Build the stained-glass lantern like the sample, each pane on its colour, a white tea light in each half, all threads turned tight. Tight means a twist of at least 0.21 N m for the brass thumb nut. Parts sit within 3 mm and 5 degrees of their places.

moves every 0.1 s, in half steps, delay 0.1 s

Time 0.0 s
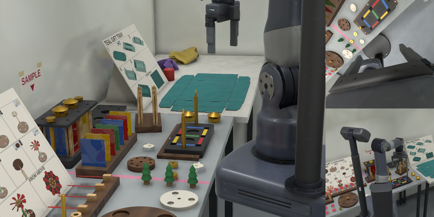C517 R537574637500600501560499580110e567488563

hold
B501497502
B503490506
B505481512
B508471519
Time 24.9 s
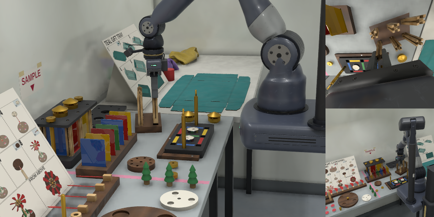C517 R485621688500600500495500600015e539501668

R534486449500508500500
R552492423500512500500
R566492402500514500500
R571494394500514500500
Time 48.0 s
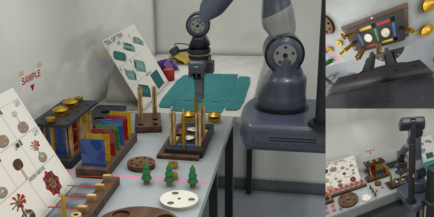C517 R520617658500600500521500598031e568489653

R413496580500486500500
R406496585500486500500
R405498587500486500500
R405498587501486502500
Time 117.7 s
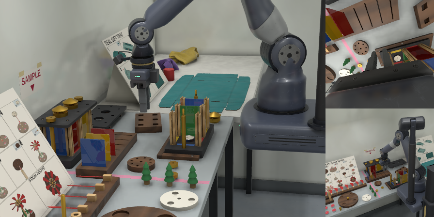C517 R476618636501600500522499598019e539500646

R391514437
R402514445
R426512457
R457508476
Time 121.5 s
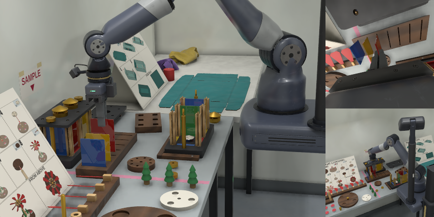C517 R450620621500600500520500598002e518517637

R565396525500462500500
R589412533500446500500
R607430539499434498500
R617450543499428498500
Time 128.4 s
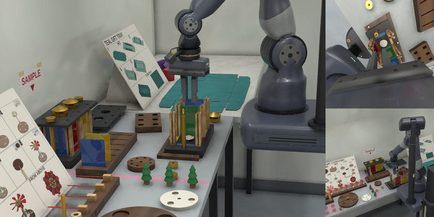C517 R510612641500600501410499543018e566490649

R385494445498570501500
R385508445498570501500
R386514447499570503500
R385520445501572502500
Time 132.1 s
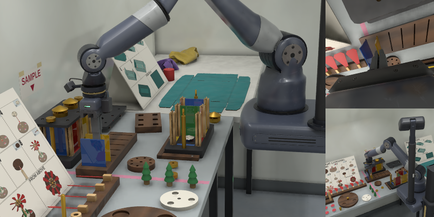C517 R447631610500600500521500598002e514523631

R501466502
R503458503
R508456505500494500500
R529458519500480500500
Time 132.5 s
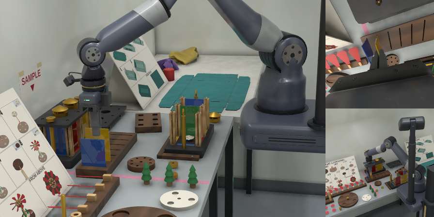C517 R447625610500600500521500598002e516521631

R550458537500462500500
R572456554500442500500
R589452565499428498500
R597450570499422498500
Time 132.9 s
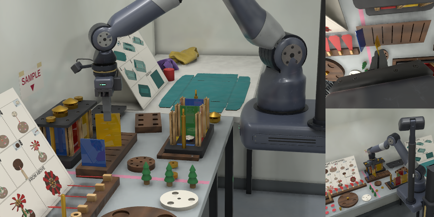C517 R457616617499600500493500600002e525510636

R600452573500418500500
R603454574500418500500
R603456574500418500500
R598460572500420500500
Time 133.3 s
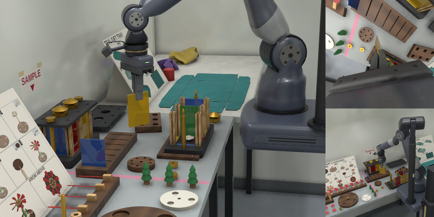C517 R478606633499600499438500578002e545496645

R595464571502422499500
R578472558502436499500
R559482542502452499500
R530494523502474499500
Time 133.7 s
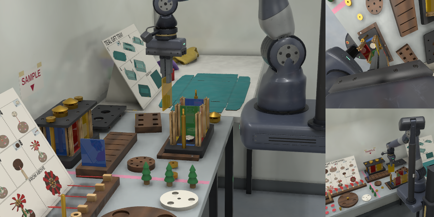C517 R498598647499600499406499534002e566490651

R511502511500490500500
hold
hold
hold
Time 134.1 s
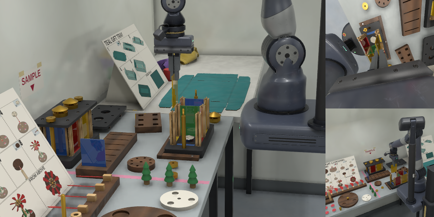C517 R502598650499600499402499522002e570489651

hold
hold
R500500500
hold
R500500500
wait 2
R501500502
R501504502502500499500
R500508500
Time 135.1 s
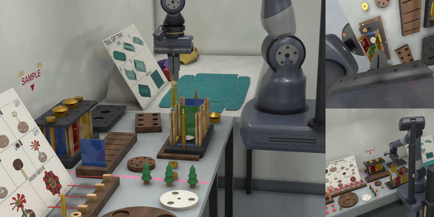C517 R502599650499600500402499522002e570489651

R500508500
R501508502
R501508502
R500508500
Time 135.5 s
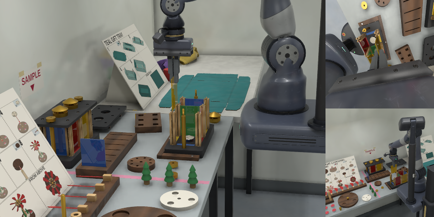C517 R502601650499600500402499522002e568489651

R500508500
R503508501
R503508501
R501506502
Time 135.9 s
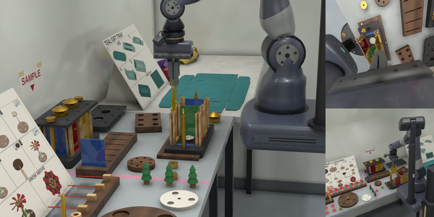C517 R502602650499600500402499522002e567489651

hold
hold
hold
R502512499
R503526501
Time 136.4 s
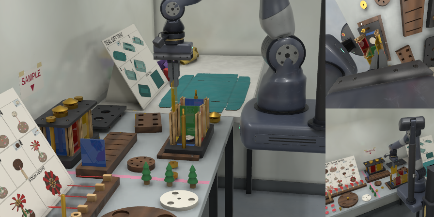C517 R502603650499600500402499522002e566490651

R501544502
R499558503
R500564500
R502564499
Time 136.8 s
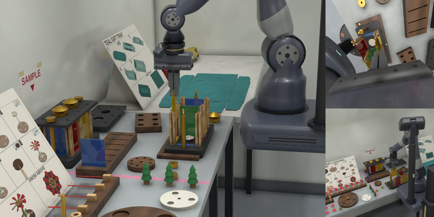C517 R502612650500600500402499522002e559491651

R503552501
R501536502
R501524502
R500516500
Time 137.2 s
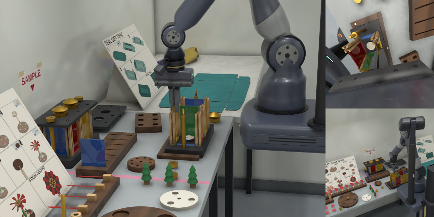C517 R502624650500600500402499522002e549495651

hold
hold
R501500502
hold
R503500501500500500511
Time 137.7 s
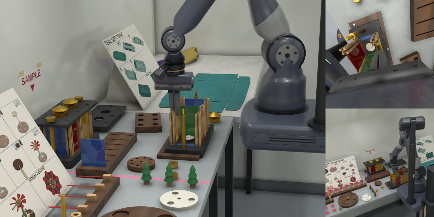C517 R502626650499600500402499522002e546496651

hold
hold
hold
hold
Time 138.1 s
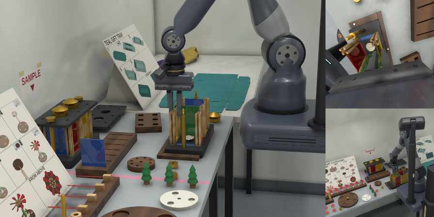C517 R502626650500600500402500522013e546496651

hold
R500482500
R500464500
R501452502
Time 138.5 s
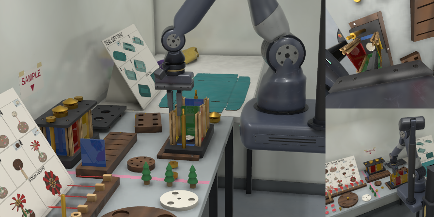C517 R502625650500600500402500522013e548495651

R497450499500502500500
R484466485500514500500
R466486468500530500503
R440500444499550498500
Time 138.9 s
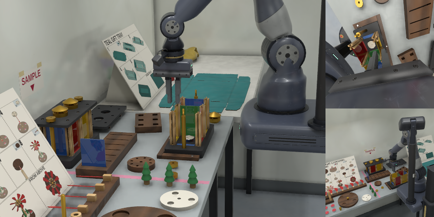C517 R500616648499600500403499526013e555492650

R420506425500568500506
R410510414500578500500
R406510409498582501500
R404512410498582501500
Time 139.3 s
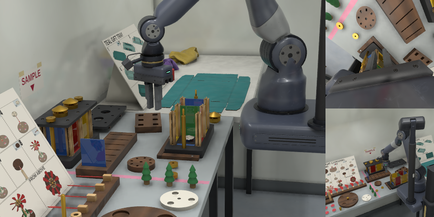C517 R484616633500600501426500567019e542498644

R403514408500584500500
R407514411500582500500
R409514412499580503500
R420514425499570503500
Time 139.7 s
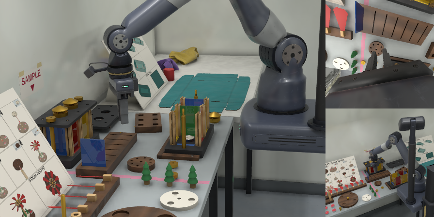C517 R463619614501600501478499598019e527510634

R438512442498554501500
R461508465498534501500
R484504485498516501500
R497500497
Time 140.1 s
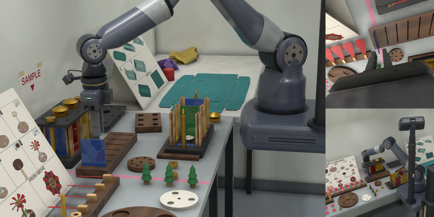C517 R449622600501600500519500598019e517521627

R501498502501500502500
R501498502501500502500
hold
hold
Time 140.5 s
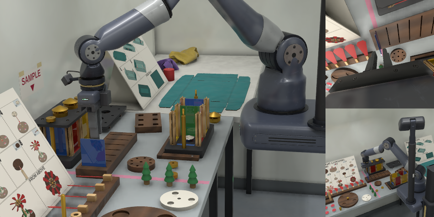C517 R448623600500600500521500598019e517522626

hold
R503498503
hold
R503496503
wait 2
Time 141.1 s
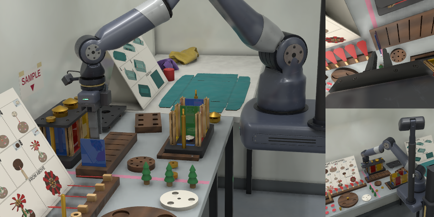C517 R448623600500600500521500598019e517521627

hold
R502506499
R501516497
R501526497
R502530499
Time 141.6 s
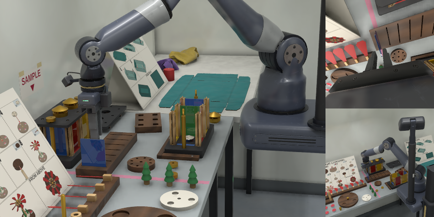C517 R448624600500600500521500598019e516522626

R503526501
R503518501
R503508501
hold
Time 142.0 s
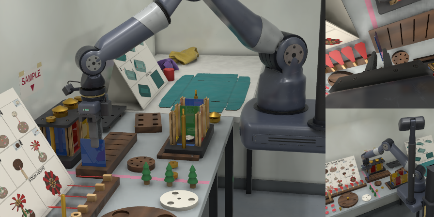C517 R448630599500600500521500598019e514525625

hold
R503498501500500500481
hold
hold
hold
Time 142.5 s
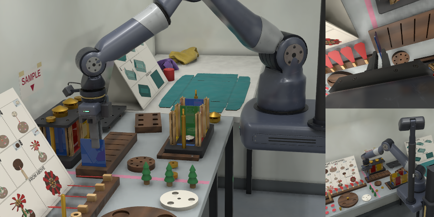C517 R448630599500600500521500598008e514525625

hold
hold
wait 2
R501482502
R503466501
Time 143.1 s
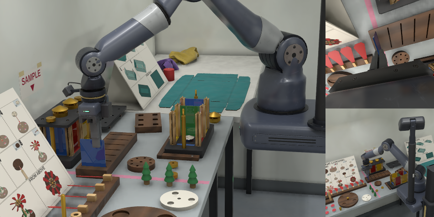C517 R448630599500600500521500598002e514525625

R505456502
R511456507
R530452518
R553446531
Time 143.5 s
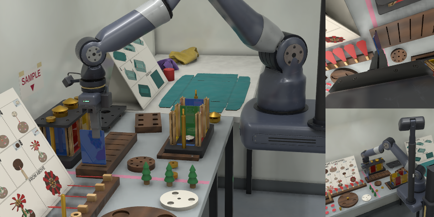C517 R449623600500600500521500598002e517521626

R575438546
R590434556
R600434561
R605438563
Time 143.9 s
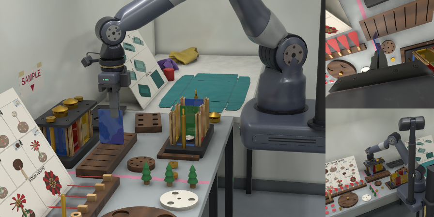C517 R463610608499600500521500598002e531506633

R605442563
R606446565
R608450566
R608458566500500500500
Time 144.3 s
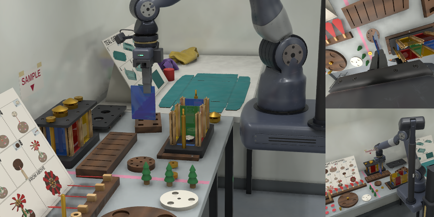C517 R486598622499600500521500598002e554493643

R602476560
R591494553
R564516540
R538532526
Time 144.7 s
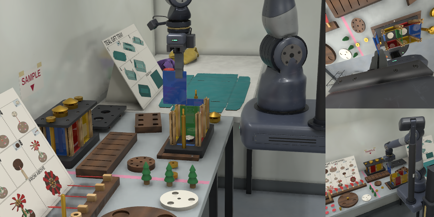C517 R508593634499600499521501598002e578488650

R518530513
R506518504
hold
hold
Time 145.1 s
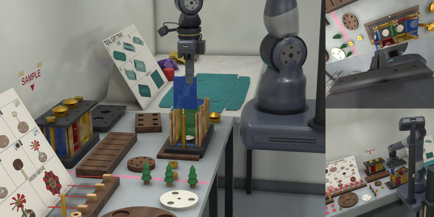C517 R513598637499600500521500598002e579488650

hold
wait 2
R500502500
hold
R500500500
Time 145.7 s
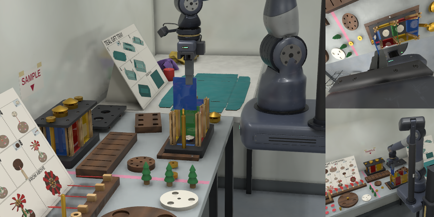C517 R513599637499600500521500598002e579488650

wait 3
R499502503
R499506503
R501508502
R501508502
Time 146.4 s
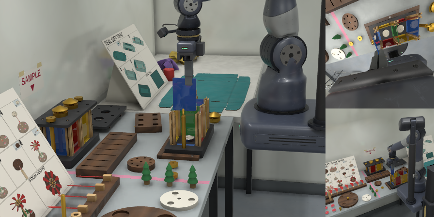C517 R513599637500600500521500598002e578488650

R501508502
R501508502
R500508500
R500508500
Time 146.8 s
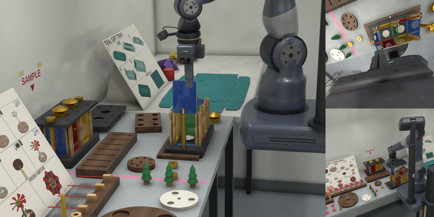C517 R513601637500600500521500598002e576488650

R501506502
R501506502
hold
hold
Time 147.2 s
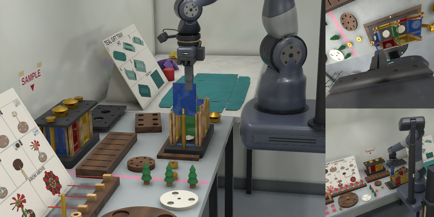C517 R513603637499600500521500598002e575488650

hold
R501512502
R501526502
R500544500
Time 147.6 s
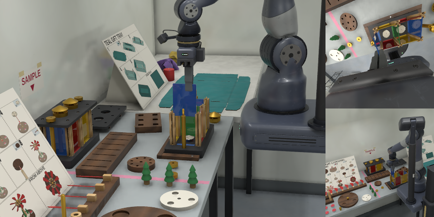C517 R513604637500600500521500598002e574488649

R502558499
R501564502
R501564502
R501552502
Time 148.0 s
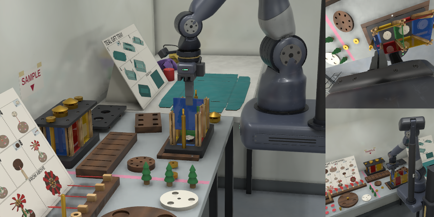C517 R513616637500600500521500598002e563490647

R501536502
R503524501
R503516501
R500508500
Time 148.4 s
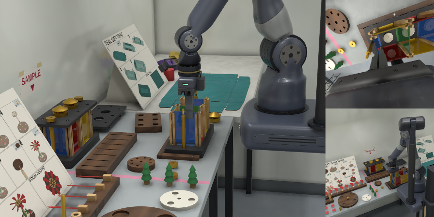C517 R513625637500600500521500598002e554493646

hold
hold
R501500502
hold
hold
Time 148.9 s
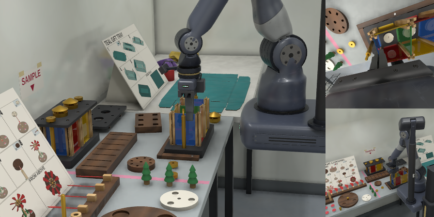C517 R513626637500600500521500598002e553493645

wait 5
R501500502500500500511
hold
R500500500
R500498500501502502500
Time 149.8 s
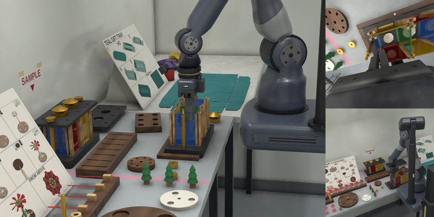C517 R513626637500600500521500598012e553493646

hold
R501500502500500500500
R501500502
hold
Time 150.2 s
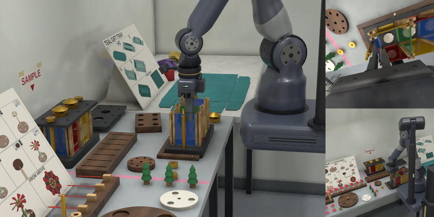C517 R513626637499600500522500598013e553493645

hold
R501484502
R499466503
R488450513
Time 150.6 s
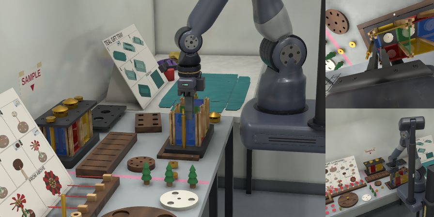C517 R512624637500600500522500598013e554493646

R473446530500500500514
R448460554
R426476575500500500528
R414496590
